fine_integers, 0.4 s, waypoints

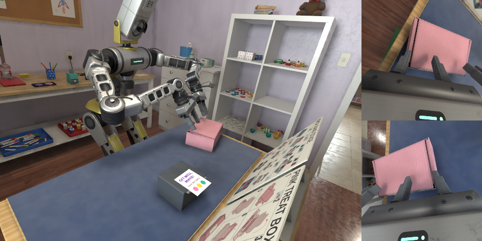R 502 -76 116, 53 20 -83, 3 -98 -22, 50. L 497 90 116, 53 -17 -83, 2 -98 21, 50. Base. Camera 737 -869 494, -33 85 -41, 91 41 11
50248,-7563,11596,-28104,521,-8050,4994,49734,9031,11583,28252,1169,8108,4970,0,0,0

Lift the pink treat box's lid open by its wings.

50202,-6948,9714,-28094,498,-8035,4994,49706,8399,9775,28224,1110,8177,4970,-3,0,-2
